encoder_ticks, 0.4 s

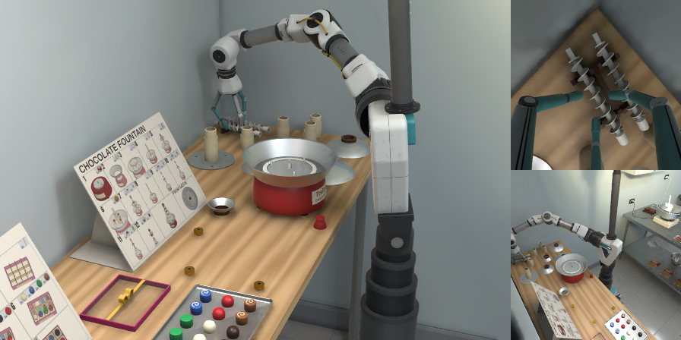R joints -40 120 10 57 -61 73 -20, 514 -693 36, -11 -18 -98, -99 3 10, 50, tips 0 -31 200, 27 16 200, -27 16 200. Torso joints 272. Base. Camera 205 1939 1078, 8 -91 -42, -100 -9 0
1591,3419,2158,2698,1351,2875,1826,50,0,-31,200,27,16,200,-27,16,200,272,0,0,2048

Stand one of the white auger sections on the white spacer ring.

1585,3416,2158,2701,1351,2865,1827,50,0,-31,200,27,16,200,-28,16,200,272,0,0,2048
